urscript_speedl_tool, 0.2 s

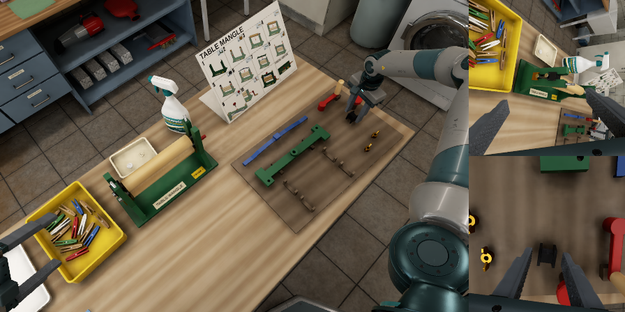R 424 946 705, 0 100 0, -49 0 87, 49. L -455 694 166, 25 62 74, 20 -79 59, 128. Base. Camera 994, -3 87 49, 100 4 0

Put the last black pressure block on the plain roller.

speedl(in_tool([0.002, 0.001, -0.004, 0.00, 0.00, 0.00]), a=5) # right
rq_move(237) # right
speedl(in_tool([0.000, 0.000, 0.000, 0.00, 0.00, 0.00]), a=5) # left
rq_move(0) # left
set_base([0.000, 0.000, 0.00])
